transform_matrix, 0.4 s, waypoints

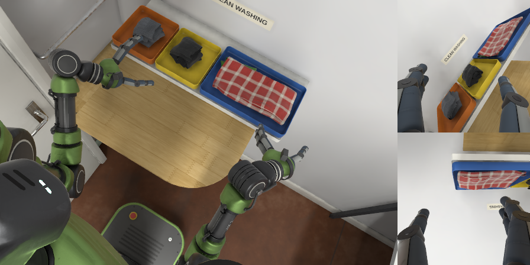R 547 -261 511, 87 8 -49, -11 99 -4, 126, tips 0 -75 145, 12 74 146, -12 74 146. L 544 239 511, 89 -44 -14, -39 -53 -75, 126, tips 0 75 146, 12 -74 147, -12 -74 146. Base. Camera 126 -110 1284, 37 9 -93, 50 -86 11
right matrix: -0.485 -0.110 0.867 0.547 -0.088 0.993 0.077 -0.261 -0.870 -0.039 -0.492 0.511; gripper: 0.126; thumb: 0.000 -0.075 0.145; index: 0.012 0.074 0.146; middle: -0.012 0.074 0.146
left matrix: -0.255 -0.385 0.887 0.544 -0.723 -0.533 -0.440 0.239 0.642 -0.753 -0.143 0.511; gripper: 0.126; thumb: 0.000 0.075 0.146; index: 0.012 -0.074 0.147; middle: -0.012 -0.074 0.146
base: 0.000 0.000 0.000

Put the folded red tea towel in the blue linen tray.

right matrix: -0.472 -0.085 0.877 0.540 -0.042 0.996 0.074 -0.263 -0.881 -0.002 -0.474 0.510; thumb: 0.000 -0.075 0.146
left matrix: -0.260 -0.380 0.888 0.540 -0.721 -0.535 -0.440 0.240 0.642 -0.754 -0.135 0.509
